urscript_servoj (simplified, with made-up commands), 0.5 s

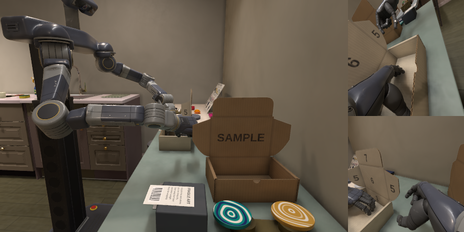R joints 55 50 -75 70 105 -48 -22, 583 -153 120, -2 71 -71, 93 27 24, 33, tips 15 13 124, 15 80 125, 7 44 74, -10 40 66, -21 39 59. L joints 41 67 -110 83 74 -32 -10, 500 76 10, 1 -1 -100, -56 83 -1, 96, tips 15 20 118, 21 -111 120, 4 -116 119, -12 -116 116, -28 -113 96. Torso joints 605. Base. Camera 614 -932 357, -11 97 -21, 99 11 -1
right: servoj([0.9608, 0.8652, -1.3057, 1.2155, 1.8383, -0.8320, -0.3800])
right: rq_move(166)
right: set_thumb([0.015, 0.013, 0.124])
right: set_index([0.015, 0.080, 0.125])
right: set_middle([0.007, 0.044, 0.074])
right: set_ring([-0.010, 0.040, 0.066])
right: set_little([-0.021, 0.039, 0.059])
left: servoj([0.7201, 1.1706, -1.9122, 1.4505, 1.2994, -0.5579, -0.1816])
left: rq_move(0)
left: set_thumb([0.015, 0.020, 0.118])
left: set_index([0.021, -0.111, 0.120])
left: set_middle([0.004, -0.116, 0.119])
left: set_ring([-0.012, -0.116, 0.116])
left: set_little([-0.028, -0.113, 0.096])
set_torso([0.605])
set_base([0.000, 0.000, 0.0000])

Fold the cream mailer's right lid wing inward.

right: servoj([0.8934, 0.8614, -1.3063, 1.2226, 1.8008, -0.7787, -0.3283])
right: rq_move(167)
right: set_thumb([0.015, 0.014, 0.124])
right: set_index([0.015, 0.079, 0.125])
right: set_ring([-0.010, 0.041, 0.066])
left: servoj([0.7182, 1.1539, -1.9220, 1.4298, 1.3121, -0.5478, -0.2102])
left: set_thumb([0.015, 0.012, 0.120])
left: set_index([0.021, -0.110, 0.121])
left: set_middle([0.004, -0.113, 0.121])
set_base([0.000, 0.000, -0.0001])
